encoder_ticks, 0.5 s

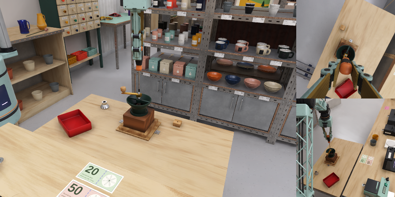R joints -19 33 97 0 50 1, 770 258 1169, 0 0 -100, 32 -95 0, 31. Torso joints 226. Base. Camera 1168 -457 1417, -38 78 -49, 89 45 2
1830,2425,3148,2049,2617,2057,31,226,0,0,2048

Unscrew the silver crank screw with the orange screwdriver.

1830,2430,3151,2049,2610,2035,22,226,0,0,2048
